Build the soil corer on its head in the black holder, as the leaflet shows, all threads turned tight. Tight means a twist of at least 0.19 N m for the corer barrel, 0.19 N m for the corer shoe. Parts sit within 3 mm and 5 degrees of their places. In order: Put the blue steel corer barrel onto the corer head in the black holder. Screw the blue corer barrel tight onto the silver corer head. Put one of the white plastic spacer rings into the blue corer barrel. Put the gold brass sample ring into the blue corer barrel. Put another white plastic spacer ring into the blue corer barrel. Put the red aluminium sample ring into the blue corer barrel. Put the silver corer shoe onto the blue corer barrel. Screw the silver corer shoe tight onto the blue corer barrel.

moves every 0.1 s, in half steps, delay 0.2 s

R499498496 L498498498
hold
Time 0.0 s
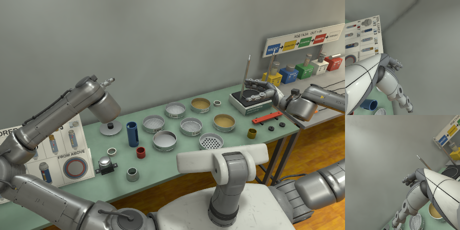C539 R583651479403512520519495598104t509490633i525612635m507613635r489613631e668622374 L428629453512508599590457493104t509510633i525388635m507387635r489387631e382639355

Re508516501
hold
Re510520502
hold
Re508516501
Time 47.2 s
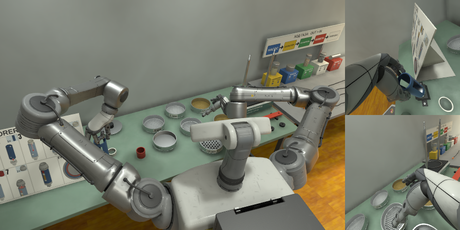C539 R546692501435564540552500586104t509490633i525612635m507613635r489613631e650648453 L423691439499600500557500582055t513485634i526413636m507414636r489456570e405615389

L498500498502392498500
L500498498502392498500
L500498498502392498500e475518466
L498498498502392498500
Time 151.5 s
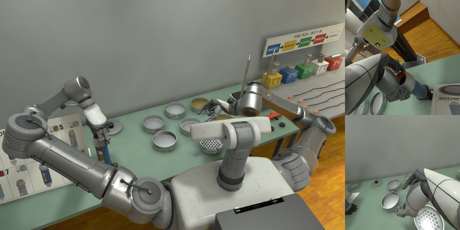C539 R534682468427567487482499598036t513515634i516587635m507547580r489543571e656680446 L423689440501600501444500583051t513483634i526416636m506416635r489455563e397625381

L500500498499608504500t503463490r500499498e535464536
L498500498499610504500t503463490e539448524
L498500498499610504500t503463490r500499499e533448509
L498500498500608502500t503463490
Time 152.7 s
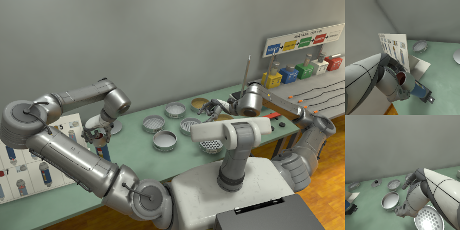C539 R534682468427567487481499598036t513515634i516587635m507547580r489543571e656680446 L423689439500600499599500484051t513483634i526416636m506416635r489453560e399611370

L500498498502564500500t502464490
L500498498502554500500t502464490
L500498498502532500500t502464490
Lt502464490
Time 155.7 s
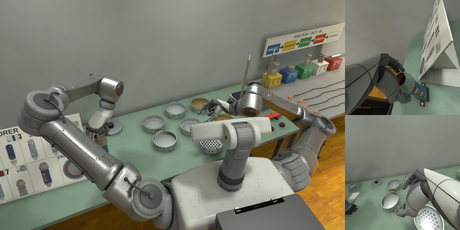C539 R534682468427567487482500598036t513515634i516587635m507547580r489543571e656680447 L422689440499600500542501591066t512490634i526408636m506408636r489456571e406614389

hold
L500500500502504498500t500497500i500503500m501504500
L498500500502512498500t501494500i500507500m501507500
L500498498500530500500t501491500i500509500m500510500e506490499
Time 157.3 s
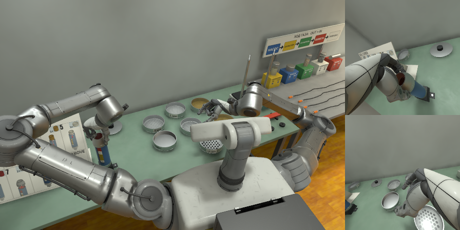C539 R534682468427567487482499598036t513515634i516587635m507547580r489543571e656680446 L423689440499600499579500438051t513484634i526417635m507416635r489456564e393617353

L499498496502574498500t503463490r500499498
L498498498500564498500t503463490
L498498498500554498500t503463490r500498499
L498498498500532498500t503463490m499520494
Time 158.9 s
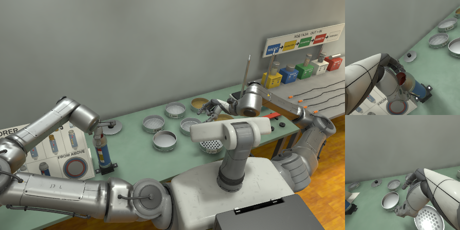C539 R534682468427568487482499598036t513515634i516587635m507547580r489543571e656681447 L422689439500600500540500409055t513486634i526414635m507414636r489453560e391622342

L502496500500386502500t499506500i499492500m500494500r500503506
L502496498500386502500t500503500i499495500m500497500r500503507
L502498498498386502500t500499500i500499500r500502507e546470619
L502500498498386502500i500501500
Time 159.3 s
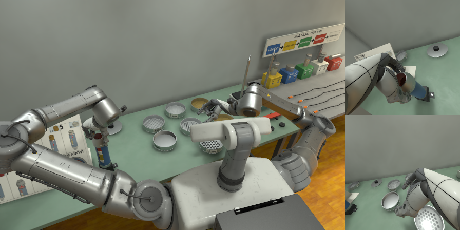C539 R534682468427567487482499598036t513515634i516587635m507547580r489543571e656680447 L422689440501600501594499466067t512492634i525407636m507408636r489455565e398612366

L502498498498386502500r500500503
L503500496498388500500i500501500e527508573
L500500498498388500500
L500500498500388500500
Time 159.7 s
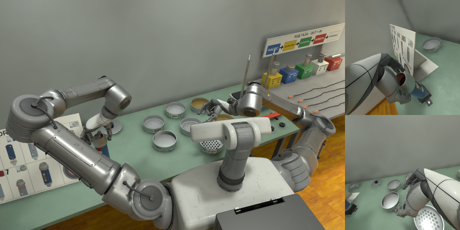C539 R534682468427567487482499598036t513515634i516587635m507547580r489543571e656680447 L422689440500600501588500547066t512490634i525408635m507408636r489457571e405610384

L500500498500386498500e500526526
L500498498500386498500
L500498498500388498500
L500500498500388498500
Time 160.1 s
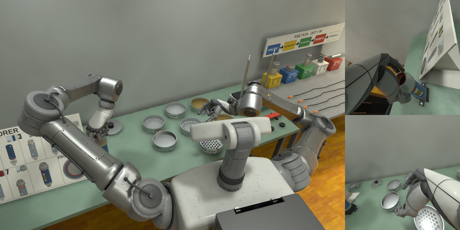C539 R534682468427567487482499598036t513515634i516587635m507547580r489543571e656680447 L422689440499600500525500597066t512490634i525408635m507408636r489457571e405615389

L498500498502386498500e473518465
L498498498502386498500
L500498498502386498500
L501500496502386498500e460526419
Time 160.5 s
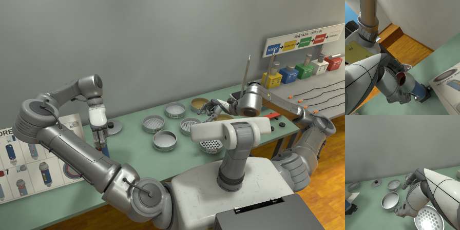C539 R534682468427567487482500598036t513515634i516587635m507547580r489543571e656680447 L422689440498600500446499584066t512490634i525408636m507408636r489457571e399619382

L500498498503394496500
L500496498505432497500
hold
L502498500502496498500
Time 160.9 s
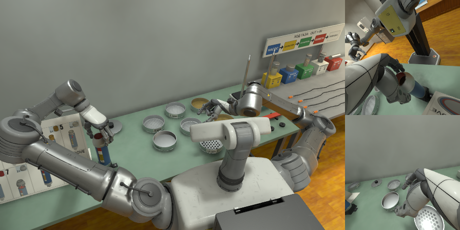C539 R534682468427567487482499598036t513515634i516587635m507547580r489543571e656680446 L422689439499600499403499523066t512490634i525408636m507408636r489457571e393622366

hold
Lt500498500i500501500m500502500
L501498496500504500500t501495500i500505500m500505500
L501498496500512500500t501492500i500508500m500509500
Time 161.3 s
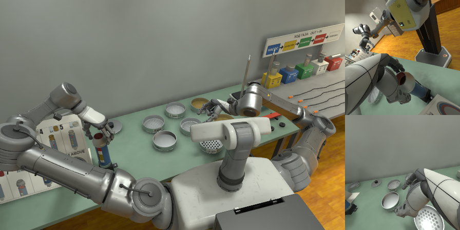C539 R534682468427567487482500598036t513515634i516587635m507547580r489543571e656680447 L422689440500600500402500518065t512490634i525408636m507408636r489457571e393623365

L502498498500532500500t502490500i500510500m500510500
L502498500500552502500t502489501i500511500m500500499
L502498500500576502500t500489499i500505499m500506498r500500499
L500500498500594500500t502475495i499510498m500513496r500500497e528492575
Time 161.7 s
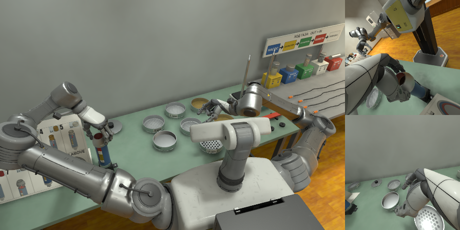C539 R534682468427567487482499598036t513515634i516587635m507547580r489543571e656680447 L422689439500600500406500534054t513485634i526415636m507414636r489457571e394623371

L502500498500600500500t503464490i498517497m500519495
L502498498500602502500t503465490i498517497r500500497
L502498498498602502500t503464490i498520497m499520495r500500497
L502498498498602502500t503464490i498520496r500500497e530482543
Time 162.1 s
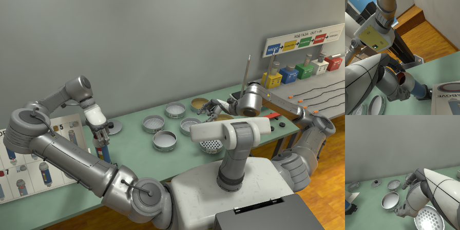C539 R534682468427567487482500598036t513515634i516587635m507547580r489543571e656680447 L422689440500600501447499585051t513482634i526415635m507415635r489457568e399621383

L501498496500604502500t503464490r500499497
L501498496500604502500t503463490m500519495r500499497e522472516
L500498498500602502500t503463490i498518497r500499497e524460504
L500498498500602502500t503463490r500499497
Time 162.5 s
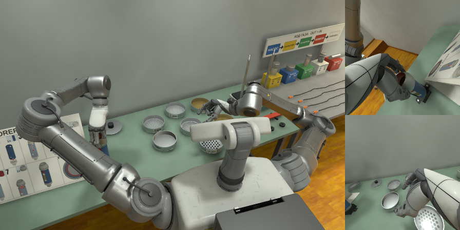C539 R534682468427567487482500598036t513515634i516587635m507547580r489543571e656680447 L422689440500600500519499598051t513483634i526416635m506416635r489456564e404616388

L501498496500600502500t503463490e505474479
L500498498500600502500t503463489r500499499
L501498496500602500500t503463489r500499499
L499498496500602500500t503463489
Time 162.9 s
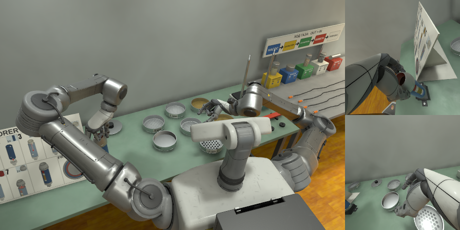C539 R534682468427567487482500598036t513515634i516587635m507547580r489543571e656680447 L423689440500600500580500560051t513483634i525416635m506416635r489455561e405610384

L498498498500604500500t503464490i499520496
L498498502500606500500t503463490m502515496
L499498506502604500500t502464490i499521496m502511497
L500500510502604498500t502466490i500521496m502506498
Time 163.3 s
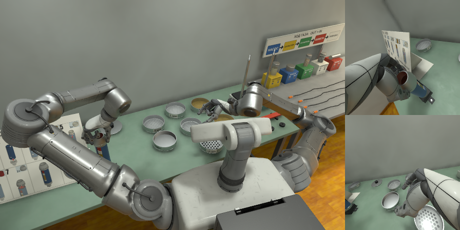C539 R534682468427567487481499598036t513515634i516587635m507547580r489543571e656681447 L423689438500600499600500490046t513481634i524415636m505423634r489454560e398612368

L502500511502600498500t503465489i500523495m501511496
L508498513502596498500t503469490
L514498516503588496500t502471490m500506498
L520498515503580496500t502475491
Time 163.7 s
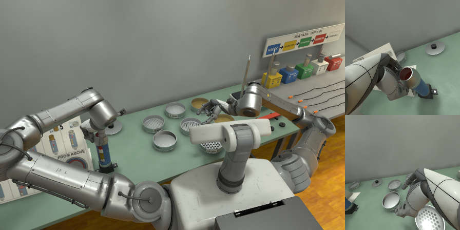C539 R533682467428568487481499598036t513515634i516587635m507547580r489543571e656681447 L420689437498600499569500428027t515469632i521418635m506434631r489454560e391621347

L526498514503572496500t502476491i505520496
L533496511501562494500t501479492
L533496509501538494500t501478492
L508496499500498502500t501477491m501499501
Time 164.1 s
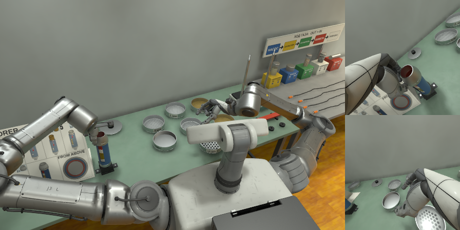C539 R533682468428568487482499598036t513515634i516587635m507547580r489543571e657681446 L418689438497600499525500403022t516466632i519418635m506438630r489454560e390627336

Lt502476491
Lt501478491
Lt502473490i501526495m500505499
Lt502473490
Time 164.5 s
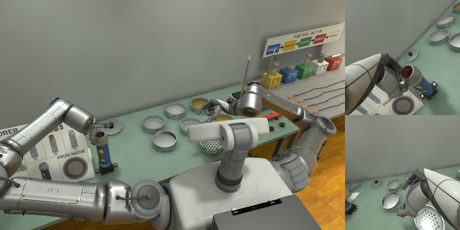C539 R534682468427567487482500598036t513515634i516587635m507547580r489543571e657681446 L417689439495600499523500403021t516465632i522419635m506438630r489454560e390627336

L518496501t502474490
L516496501t502475490
L514496500t502475489
Lt502475489
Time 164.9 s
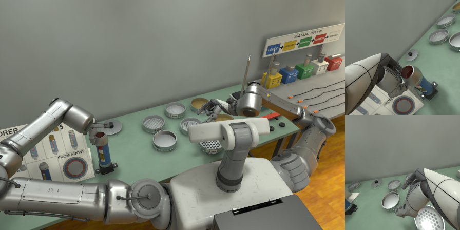C539 R533682468428568487482499598036t513515634i516587635m507547580r489543571e657681446 L417689438495600499522501402016t517463632i523420636m506442629r489454560e390627335

L512498500t502476489
L510496500t502476489
L509496497t502474489i500527493m500503500
Lt502474490m500504500
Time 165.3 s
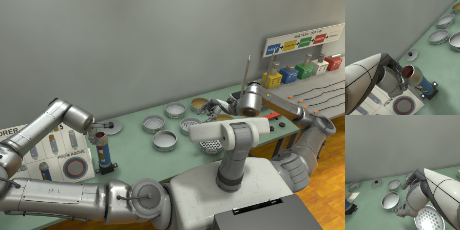C539 R533682468427568487482499598036t513515634i516587635m507547580r489543571e657681446 L416689439495600499522501402013t517461631i524421636m506443629r489454560e390627335

L509496497t502475490i499527493
L508498499t502475489i498528492m500503499
L510498500t502478491i497526493
L511498496t498497498i499510497m500490503r500501503
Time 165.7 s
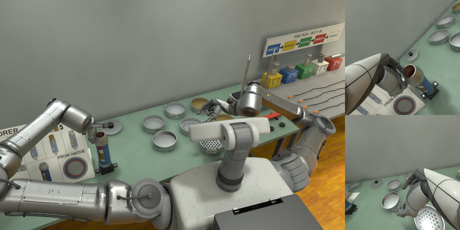C539 R533682468427568487482499598036t513515634i516587635m507547580r489543571e656681446 L415689438495600500522501402004t518456631i526425636m506446629r489454560e390628334

L509496493t494527506i500485501m501476506r500503507
L505496495t493540506i501475501m501464506r500503508
L503498496t493543503i501473500m500473503r500502507
L498500498t495529499i500483499m499480500r500500505
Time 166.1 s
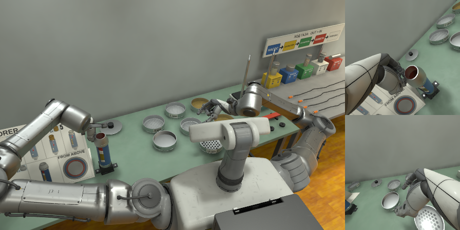C539 R534682468427567487482499598036t513515634i516587635m507547580r489543571e656681446 L415688438496600499521500402019t517462632i525425636m507429634r489456565e390628334

Lt498512499i500493499
Lt500502500
hold
hold
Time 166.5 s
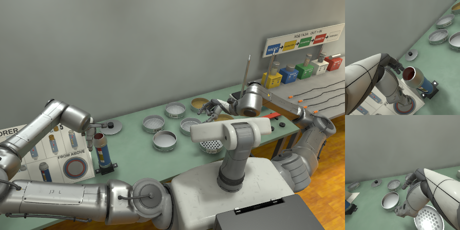C539 R534682468427567487482499598036t513515634i516587635m507547580r489543571e656681447 L415688438496600499521500402079t511498634i526402635m507403635r489457571e390628333

L504498499500496498500t500499500
L508498499500490498500
L512498500500480498500
L516498503502474498500
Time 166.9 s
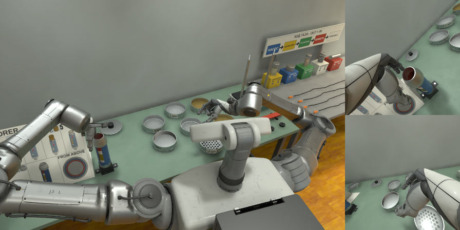C539 R534682468427567487482499598036t513515634i516587635m507547580r489543571e656681447 L416688438497600499525500403078t511496634i526402635m506402635r489457571e390628334

L520500503502470498500
L522500503500468498500
L520500503500468498500
L518500503500472498500
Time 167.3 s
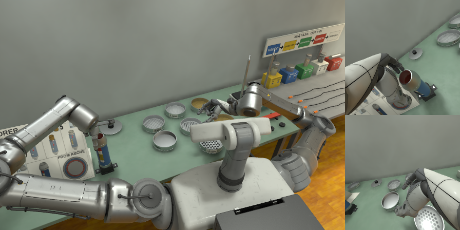C539 R534682468427567487482499598036t513515634i516587635m507547580r489543571e656681447 L419689439499600500545500410077t511496634i526402635m506402635r489457571e390625340

L514500500500478498500
L510498500500486500500
hold
L502498498500498500500
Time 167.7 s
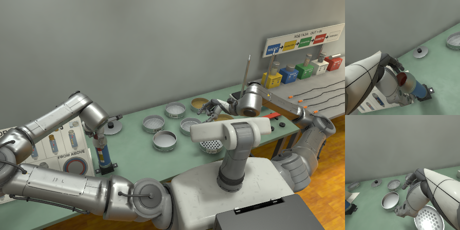C539 R534682468427567487482499598036t513515634i516587635m507547580r489543571e656681447 L422689440501600500559500419077t511496634i526402635m506402635r489457571e391623346

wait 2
Lt500498500i500502500m500502500
Lt501495500i500506500m500505500
Lt501492500i500509500m500508500
Lt502490500i500510500m500510500
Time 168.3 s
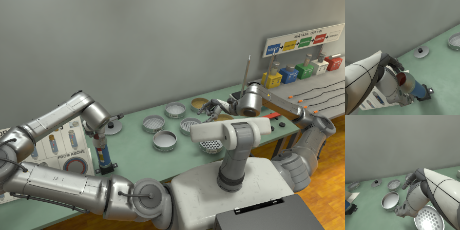C539 R534682468427567487482499598036t513515634i516587635m507547580r489543571e656681447 L422689440501600500560499420075t511495634i526403635m506403635r489457571e391623346

Lt502489500i500510500m500511500
Lt502489500i500511500m500511500
Lt500502500i500499500
Lt500488499i499505499m500505498r500500499
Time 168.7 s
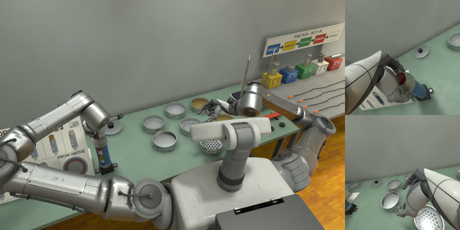C539 R534682468427567487482499598036t513515634i516587635m507547580r489543571e656681447 L422689440501600500560499420054t513485634i526415635m506415636r489457571e391623346

Lt502474495i499512498m500510496r500500497
Lt503463491i498517497m500516495
Lt503465491m500516495r500500497
Lt503464491i498520497m500519495r500500497
Lt503464491r500500497
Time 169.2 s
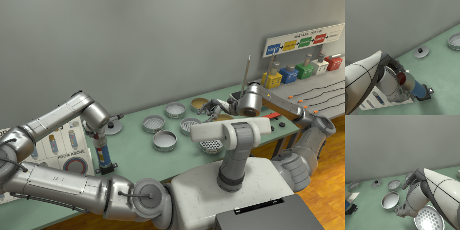C539 R534682468427567487482499598036t513515634i516587635m507547580r489543571e656681447 L422689439501600500560499420051t513483634i526416635m506416635r489457569e391623346

Lt503464490i498520496r500500497
Lt503463490r500499497
L502498498500502500500t503463490r500499497
L502498498500506500500t503463490i498519496r500499497
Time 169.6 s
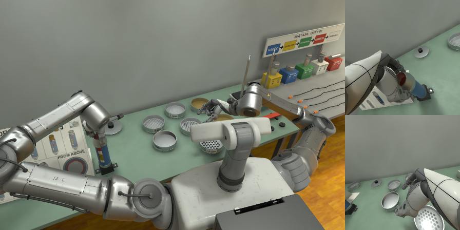C539 R534682468427567487482499598036t513515634i516587635m507547580r489543571e656681447 L422689440501600500560499420051t513484634i526417635m506417635r489457565e391623346

L500498498500512500500t503463490
L500498498500518500500t503463490r500499498
L502498498502522500500t503463490r500498499
L502498498502522500500t503463490
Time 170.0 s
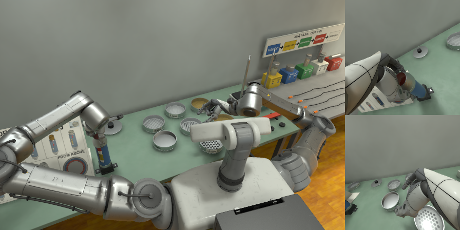C539 R534682468427567487482499598036t513515634i516587635m507547580r489543571e656681447 L422689440501600500555499416051t513484634i526417635m506417635r489455561e391624344

L502498498500522500500t503463490
Lt503464490
L504498499500508500500t503464490i498520496
Lt503464490m501516495
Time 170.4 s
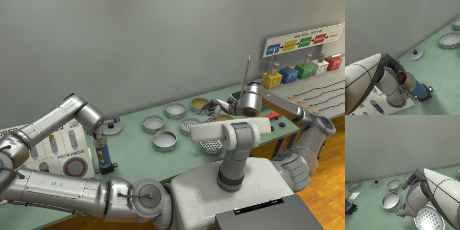C539 R534682468427568487482499598036t513515634i516587635m507547580r489543571e656681447 L422689439501600500544500410050t513483634i526416635m506418635r489453561e390625341

Lt503464490
Lt502472494i499515497m501512496
L506496499t500491499i500505499m500504499
Lt500501500i500499500m500500501
Lm500499500
hold
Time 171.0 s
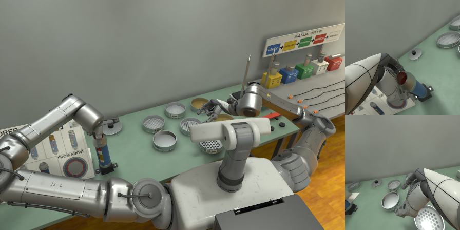C539 R534682468427568487482499598036t513515634i516587635m507547580r489543571e656681447 L422689439501600500542500409052t513484634i525415635m505417636r489453561e390625341

Lt500500499i500499500m500500499
Lt500502500i500497500m500498500
Lt499506500i500493500m501494500r500501503
Lt499508500i500491500m501490499r500501506
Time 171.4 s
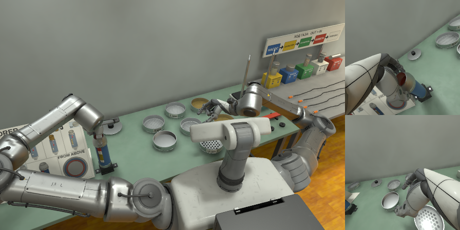C539 R534682468427567487482499598036t513515634i516587635m507547580r489543571e656681447 L423689439501600500541500409056t513486634i525413635m505414636r489453561e390625341

Lm501492500r500501506
Lt500503500i500497500m501496500r500501506
L500494498i500501500r500502505
L500482498t500499500
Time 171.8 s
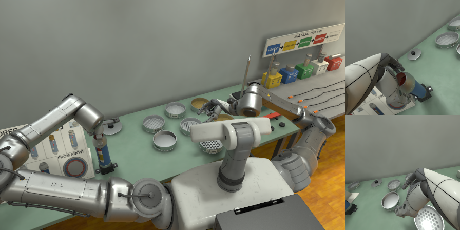C539 R534682468427567487482499598036t513515634i516587635m507547580r489543571e656681447 L423689439501600500541500409073t511494634i525404635m507405635r489455568e390625341

L501468496
L502448488500498500500
L504434472500492500500
L509440441500484500500
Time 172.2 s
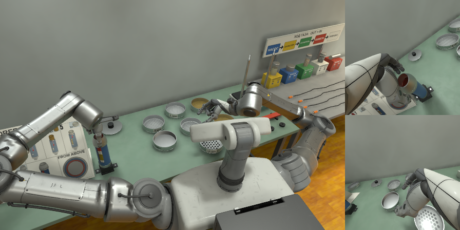C539 R534682468427567487482500598036t513515634i516587635m507547580r489543571e656681447 L422682439501600500542500409071t511493634i525406635m507405635r489457571e390625339

L514454413500478500500
L515462395500474500500
L513468391498472500500
L513472395498472500500
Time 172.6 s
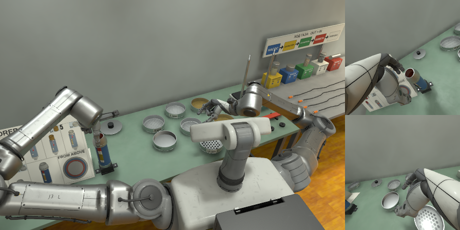C539 R534682468427567487481499598036t513515634i516587635m507547580r489543571e656681447 L425672423501600501555501416071t511493634i525406635m507405635r489457571e391628327

L513474407498474500500e505528458
L511480433498482500500e503522480
L506488461496490501500
L503496480
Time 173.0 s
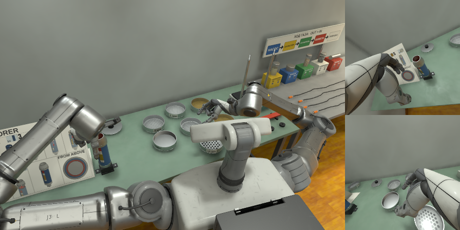C539 R534682468427567487482499598036t513515634i516587635m507547580r489543571e656681447 L427667404501600502568501427071t511493634i525406635m507405635r489457571e392634316

L503498492498498500500
L502498498
hold
hold
